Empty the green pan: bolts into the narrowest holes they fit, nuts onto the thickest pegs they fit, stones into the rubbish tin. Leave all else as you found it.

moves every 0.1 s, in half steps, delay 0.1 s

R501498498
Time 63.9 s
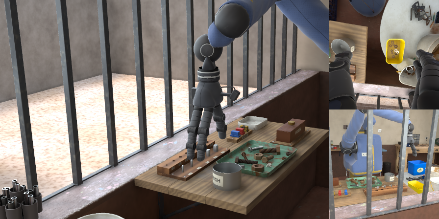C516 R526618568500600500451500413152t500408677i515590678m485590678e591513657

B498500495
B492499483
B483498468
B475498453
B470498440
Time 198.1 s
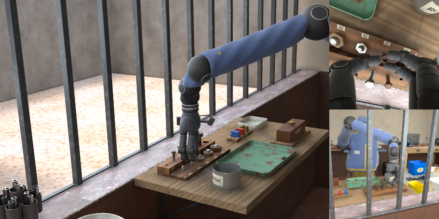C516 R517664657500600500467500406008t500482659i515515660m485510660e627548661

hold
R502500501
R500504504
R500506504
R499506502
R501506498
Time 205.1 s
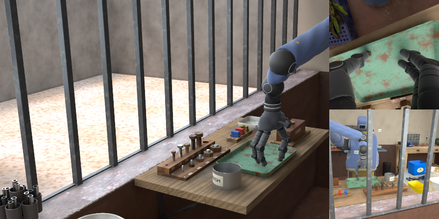C516 R590668662500600500414500449075t500450676i515547678m485548678e681543708

R482500487t500502501
R487500490
hold
hold
Rt500502499
R501496498500500500500
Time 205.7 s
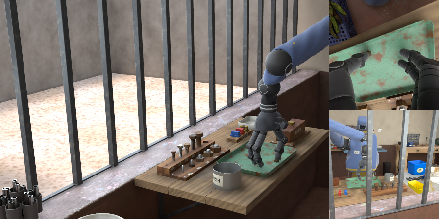C516 R587668660500600500414500449074t500451677i515547678m485548678e677543706

R503486499500498500500
R507476503499494502500
R527478517499480502500t500499500
R546486528500466500500t500504494i500495494m500496496
R548498529500466500500t500508489i500487482m500488484e548490516
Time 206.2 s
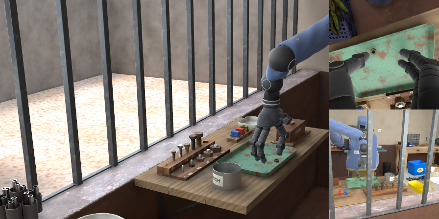C516 R589665662500600500417500444072t500453676i515547678m485548678e682542707

R536504521500474500500t500512483i500488483m500488483
R518504508501486498500t500511487i500490489m500490487
R506500501t500507493i500490497m500490495
Ri500488500m500490499
R501498498500500500500t500502500i500488500m500488500
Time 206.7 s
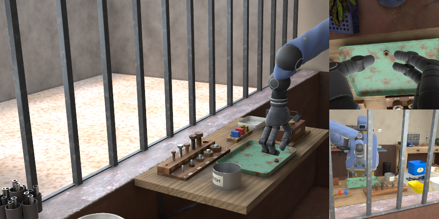C516 R597665667500600500430500429038t500468658i515528660m485529660e689540709

Rt500504500i500495500m500495500
Rt500506500i500496500m500495500
Rt500506500m500497500
Ri500498500m500497500
Rt500504500
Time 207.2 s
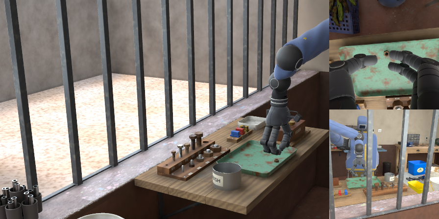C516 R597665667500600500430500429023t500474659i515519660m485520660e690540709

Rt500505500
Rt500501500i500499500
Rt500502499i500497499m500497499
Rt500502500i500500499m500499500
Rt500503499i500498499m500498499
R499500497t500501500i500501500m500501500
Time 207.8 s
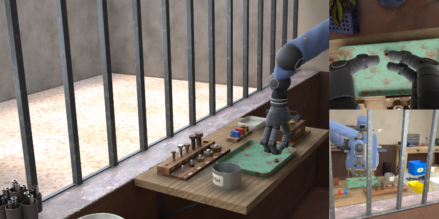C516 R597665667500600500430500429015t500479658i515517659m485517660e690540709

R498514495
R496528494t500500501m500501501
R496534494
R498530495
R500524496
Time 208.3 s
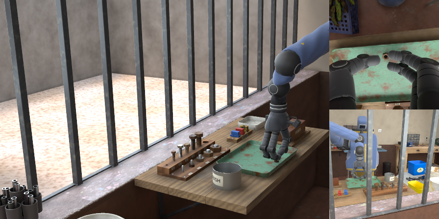C516 R597671666500600500430500429015t500480659i515518659m485518660e687543710

R499516497
R499508497
hold
hold
Rt500505500i500496501m500495500
hold
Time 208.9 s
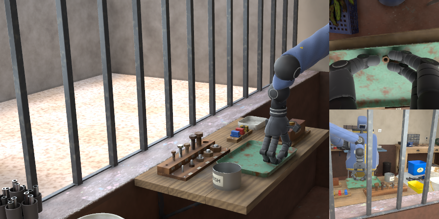C516 R597674666500600500430500429015t500480659i515518659m485518660e686546711

Rt500505500i500495500m500495500
R502498496t500504500i500495500m500495500
Ri500495500m500495500
Rt500498500i500501500m500495500
R499500497t500499500i500499500m500499500
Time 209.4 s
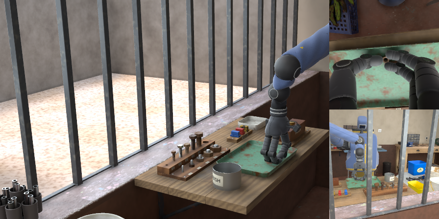C516 R597674666500600500430500429003t500486659i515512660m485511660e686546712

Rt500502499i500498499m500499499
Rt500505498i500497499m500499499
hold
R499498497i500497499m500498499
hold
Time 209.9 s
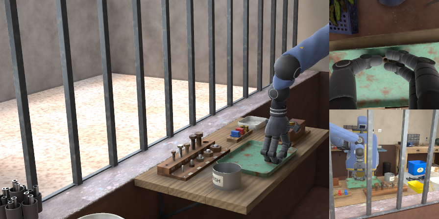C516 R597674666500600500430500429003t500486658i515512660m485510660e686546712

hold
Re501512507
Re502526514
Re501540521
Re499544522
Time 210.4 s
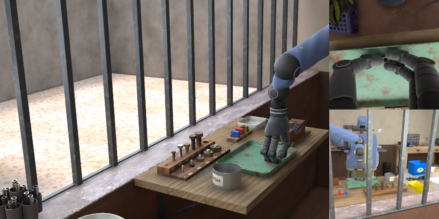C516 R597674666500600500430500429002t500486658i515512660m485510660e686548713

R499496497e499546522
R484482492e489540515
R461466489500496500500e473516496
R428460480500490500500i500496498e444488469
R401460472503484499500e419480451
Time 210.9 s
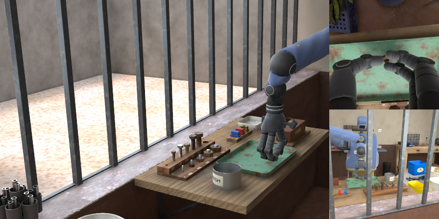C516 R591670665500600499431499427002t500487658i515512660m485510660e684556716

R382468465503482499500e403486442
R376476467502482501500e402492439
R376484469499482502500e402496435
R376488467499482502500
R376494467501482503500
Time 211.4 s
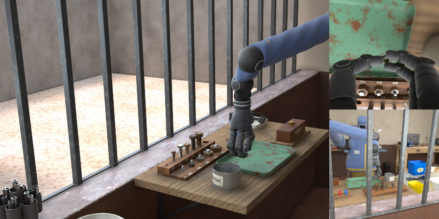C516 R564664658501600500442500418002t500487658i515512660m485510660e660552700

R376496467501482503500
R376498467501482503500e403512409
R376500467501482503500e405514401
R376500467503482503500e406520394
R382500469503484503500e409526392
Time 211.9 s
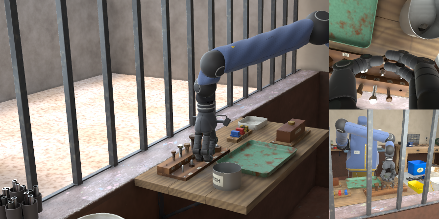C516 R528663649501600499458499409002t500487658i515512660m485510660e634554677

R405502476503488503500
R433504482501490503500
R464502492
hold
hold
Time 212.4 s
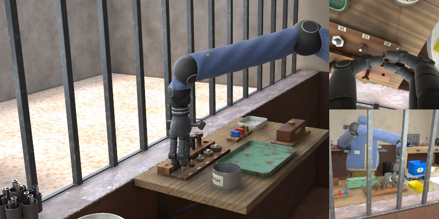C516 R509664645501600499466500406002t500487658i515512660m485510660e618560656

R504496500501500503500
hold
R502498501
R503500503
R504504506
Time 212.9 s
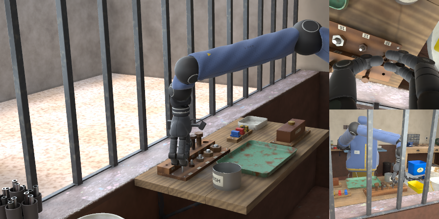C516 R509664645500600500466500406002t500487658i515512660m485510660e618559657

R503506503
R502508501
R503506499
R503506499
R503510499
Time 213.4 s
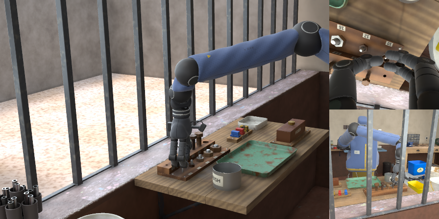C516 R509666646500600500466500406002t500487658i515512660m485510660e618561658

R503512499
R502510501
R502508501
R503510499
R503510499
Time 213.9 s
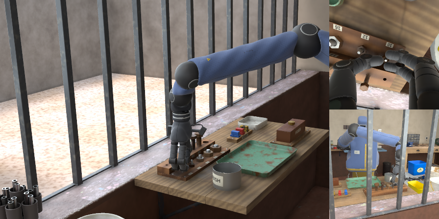C516 R509669646500600500466500406002t500487658i515512660m485510660e618562658

hold
R502500501
hold
hold
Rt500501500i500497499
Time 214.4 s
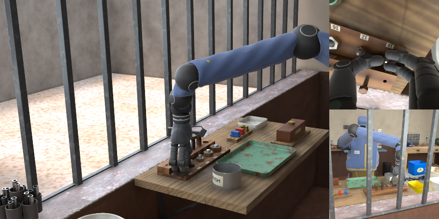C516 R509671646500600500466500406001t500487658i515512660m485510660e617563659

Rt500500501i500499500m500499500
Rt500498500i500501500m500501500
Rt500497500i500503500m500503500
R501498498
hold
